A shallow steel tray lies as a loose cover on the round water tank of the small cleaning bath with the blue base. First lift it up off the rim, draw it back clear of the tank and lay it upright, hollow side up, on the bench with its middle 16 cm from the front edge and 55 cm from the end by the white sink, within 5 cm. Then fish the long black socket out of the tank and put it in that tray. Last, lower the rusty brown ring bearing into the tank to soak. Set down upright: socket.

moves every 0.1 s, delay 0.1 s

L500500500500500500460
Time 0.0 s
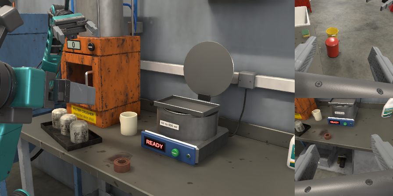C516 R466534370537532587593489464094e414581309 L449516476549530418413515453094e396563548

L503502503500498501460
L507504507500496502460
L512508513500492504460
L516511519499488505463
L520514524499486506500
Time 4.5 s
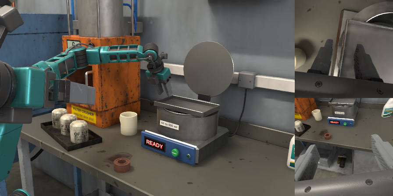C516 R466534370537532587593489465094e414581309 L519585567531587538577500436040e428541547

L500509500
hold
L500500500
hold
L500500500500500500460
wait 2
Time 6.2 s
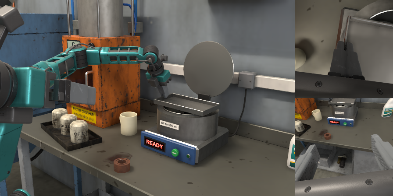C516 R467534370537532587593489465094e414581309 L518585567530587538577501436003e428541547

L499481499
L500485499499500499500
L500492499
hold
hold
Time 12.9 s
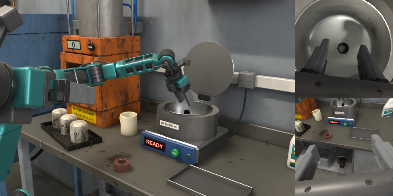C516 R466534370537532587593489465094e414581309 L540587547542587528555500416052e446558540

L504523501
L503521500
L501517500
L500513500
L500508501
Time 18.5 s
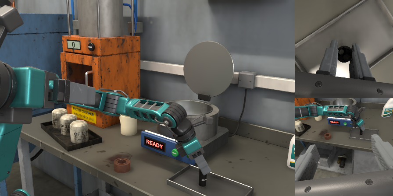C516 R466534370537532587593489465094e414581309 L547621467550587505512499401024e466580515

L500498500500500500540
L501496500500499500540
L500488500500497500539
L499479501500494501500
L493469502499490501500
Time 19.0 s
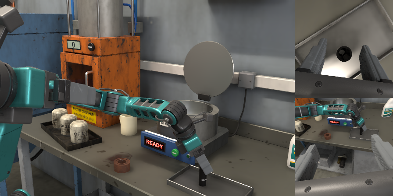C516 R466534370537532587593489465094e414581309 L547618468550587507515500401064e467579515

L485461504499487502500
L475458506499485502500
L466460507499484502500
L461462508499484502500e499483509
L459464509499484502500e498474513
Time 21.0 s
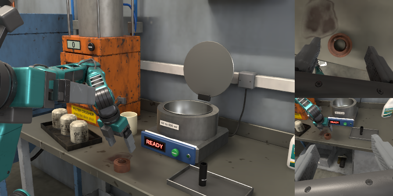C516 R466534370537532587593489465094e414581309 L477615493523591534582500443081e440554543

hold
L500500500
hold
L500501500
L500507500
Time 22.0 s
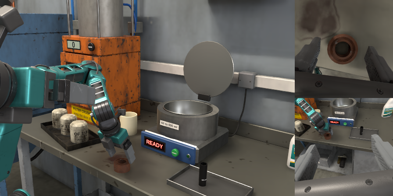C516 R466534370537532587593489464094e414581309 L477626494523591534582500443081e440556543

L500516500
L500513500
L500507500
L500502500
hold
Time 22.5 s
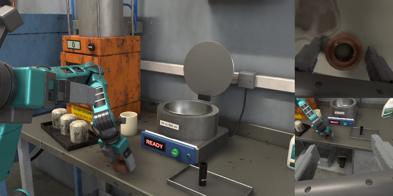C516 R466534370537532587593489464094e414581309 L477633494523591533582500443081e442558542

hold
L500500500500500500460
L500500500500500500460
L500500500500500500460
L500500500500500500460
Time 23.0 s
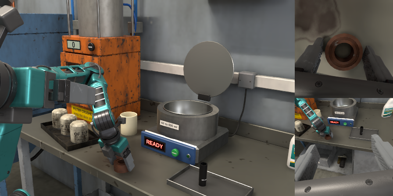C516 R466534370537532587593489464094e414581309 L477633494523591533582500443067e442558542

L500500500500500500460
L500500500500500500490
L500495500500500500490
L500487500500500500490
L501474500
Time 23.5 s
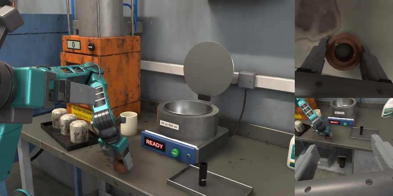C516 R467534370537532587593489465094e414581309 L477631495523591533582500443058e442558542

L501462501
L504454503
L507451506
L510451509
L514452511
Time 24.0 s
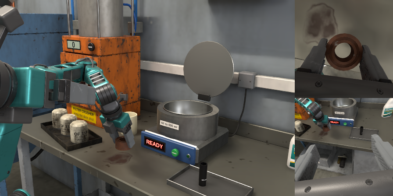C516 R467534370537532587593489465094e414581309 L479609496523591533582500443058e436553545

L516455513
L516460514
L514468512
L511477509
L507486505
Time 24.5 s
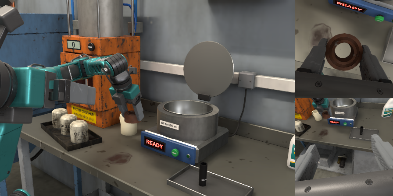C516 R466534370537532587593489465094e414581309 L487588503523591533582500443058e434551546

L503493501
hold
hold
hold
L506497506500501500500
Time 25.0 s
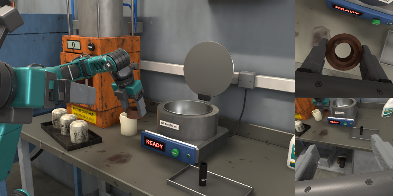C516 R467534370537532587593489465094e414581309 L488585504523591533582500443058e435551545

L514494512500503500500
L524491519500505500500
L532489525500506500500
L537490530500507500500
L539493532501508499500
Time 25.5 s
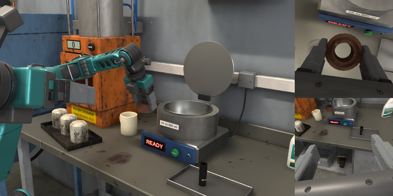C516 R466534370537532587593489464094e414581309 L498582512525592531578500438058e434551545

L540496532501508499500
L541497532500508499500
L541498532500508499500
L541499532500508500500
Re500501500 L541499532501509499500e520497490
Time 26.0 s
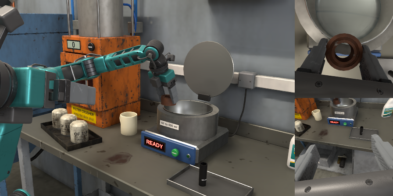C516 R466534370537532587593489464094e414581309 L523580532530592527567500426058e439552543

L541500532501509499500e521495488
L537504529500508499500
L532514524500508499500
L524522518501505499500
L515527511
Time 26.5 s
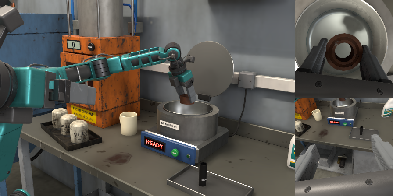C516 R467534370537532587593489464094e414581309 L542585548534592522555500417058e451551537

L507531504
L502533501
L500533500
L500532499
L500526499
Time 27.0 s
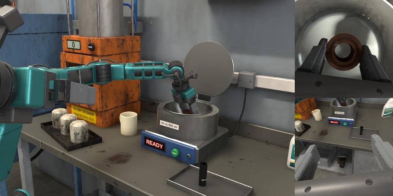C516 R467534370537532587593489464094e414581309 L545604551534591523555500416058e453554536

L500519500
L499513500
L499509499500501500500
L500504499
hold
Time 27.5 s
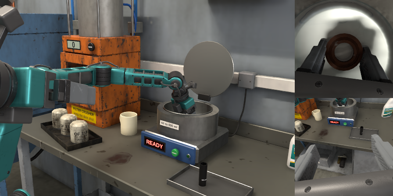C516 R466534370537532587593489465094e414581309 L545612551535591522554500416058e452557536

hold
L500501500500500501518
L500499500
L500498500
L500496500
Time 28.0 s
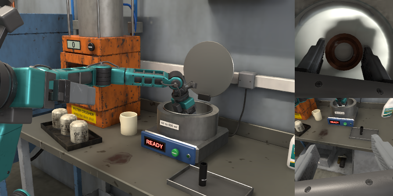C516 R466534370537532587593489465094e414581309 L545612550534591522554500416068e453557536

L500489500500500499500
L500480500501500499500
L500467501501500499500
L500457500501500498500
L497452498501500497500
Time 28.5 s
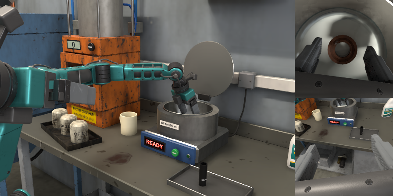C516 R467534370537532587593489465094e414581309 L545600551536591523554500416076e452555536

L492451495502500497500
L481458488502499498500
L470467481502499498500
L465475478502500498500
L466482479501500498500
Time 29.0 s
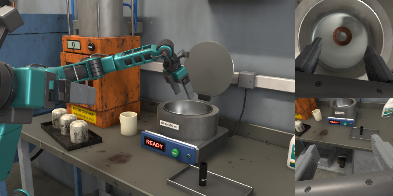C516 R466534370537532587593489465094e414581309 L535577544540588526555500416076e445551541

L474488483
L482493488500500500500
L491498494
L497500498
hold
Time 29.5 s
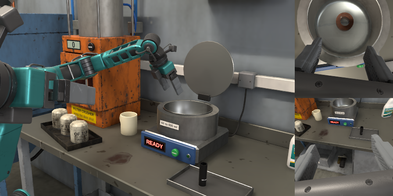C516 R466534370537532587593489465094e414581309 L525572537542587528555500416076e436551545

hold
hold
hold
hold
hold
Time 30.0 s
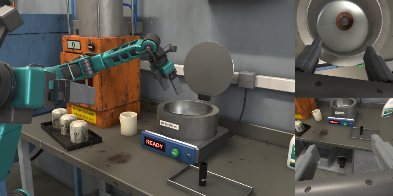C516 R466534370537532587593489465094e414581309 L525572537542587527555500416076e436551545

hold
hold
hold
hold
hold
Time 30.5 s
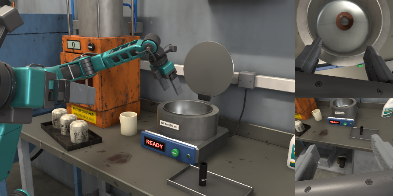C516 R466534370537532587593489465094e414581309 L525573537542587527555500416076e436551545

hold
hold
hold
hold
hold
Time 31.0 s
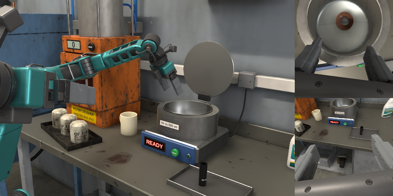C516 R466534370537532587593489465094e414581309 L525573537542587527555500416076e437551545

done
